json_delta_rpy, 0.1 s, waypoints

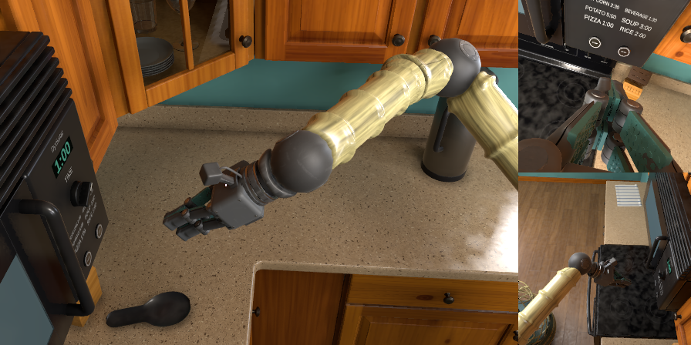R 855 -188 68, 79 1 -61, 0 -100 0, 0. Camera 696 350 665, 5 -75 -66, -100 -6 0

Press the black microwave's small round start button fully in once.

{"arm": {"position": {"x": 61.6, "y": -18.2, "z": -22.3}, "rotation": {"roll": -0.1, "pitch": -0.4, "yaw": 0.0}}}
